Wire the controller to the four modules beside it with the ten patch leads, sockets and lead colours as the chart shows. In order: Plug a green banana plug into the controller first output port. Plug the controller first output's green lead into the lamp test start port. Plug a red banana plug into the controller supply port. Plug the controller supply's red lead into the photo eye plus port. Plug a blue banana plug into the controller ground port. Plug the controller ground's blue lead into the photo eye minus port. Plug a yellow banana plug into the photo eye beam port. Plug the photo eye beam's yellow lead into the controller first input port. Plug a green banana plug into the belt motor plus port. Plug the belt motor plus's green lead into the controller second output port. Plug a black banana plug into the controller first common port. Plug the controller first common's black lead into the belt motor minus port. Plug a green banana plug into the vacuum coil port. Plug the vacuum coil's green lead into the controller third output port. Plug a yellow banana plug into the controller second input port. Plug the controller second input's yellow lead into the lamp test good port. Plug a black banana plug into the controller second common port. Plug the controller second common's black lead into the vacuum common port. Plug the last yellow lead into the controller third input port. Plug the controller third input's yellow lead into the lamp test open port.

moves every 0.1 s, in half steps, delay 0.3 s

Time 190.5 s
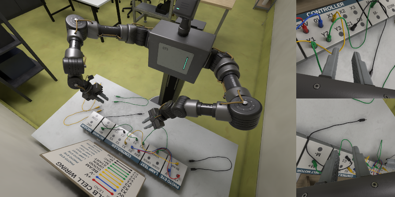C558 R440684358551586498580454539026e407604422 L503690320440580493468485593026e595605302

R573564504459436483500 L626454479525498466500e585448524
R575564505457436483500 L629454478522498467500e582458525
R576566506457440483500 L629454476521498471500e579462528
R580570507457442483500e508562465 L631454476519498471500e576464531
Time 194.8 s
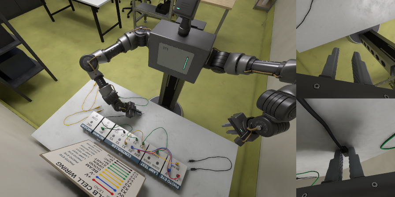C558 R490731361570571503498497600013e413640402 L598656303491596527450472582026e653582325

R474442489544578507500e479462535 L500500500
R470450487543580505500e482464532 Le500500500
R470456487542582502500e485468531
R467460486541584498500
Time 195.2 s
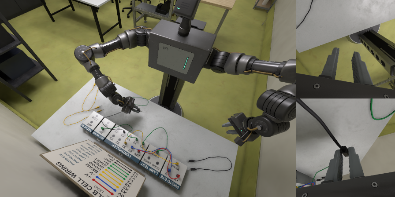C558 R486717359564576493541474587013e408632410 L598656303491596527450472582026e653582324

R467462486540586495500
R464468487537586492500
R463472485535586491500
R461478484532586488500e491482525
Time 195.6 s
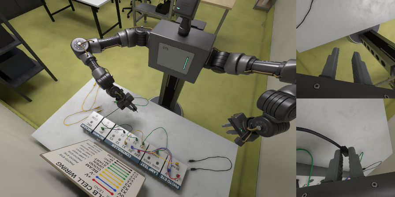C558 R480708357556580480579454540013e405627417 L598656303491596527450472582026e653582324

R459480483531588485500
R459482483528590482500
R457484483524588481500
R457488483523588478500
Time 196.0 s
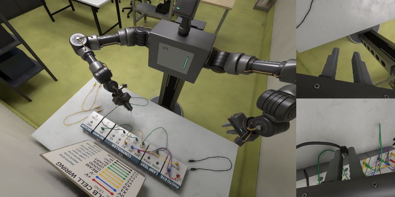C558 R472703354546583468580446476013e403624422 L598656303491596527450472582026e653582325

R455490482519588475500e497496516
R455492482516588472500e497498516
R455494482513588469500e497502516
R455496482509588467500e494506517
